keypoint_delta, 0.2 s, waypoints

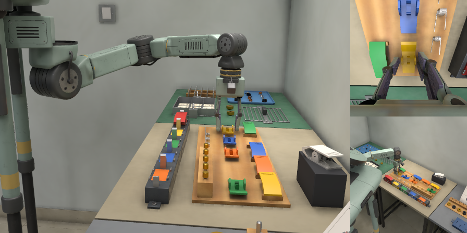R 168 316 1149, -1 100 -1, -100 0 9, 44. Base. Camera 350, 0 25 97, 100 -1 0

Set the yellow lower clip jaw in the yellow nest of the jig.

R500500500460500504540500496 B500500500
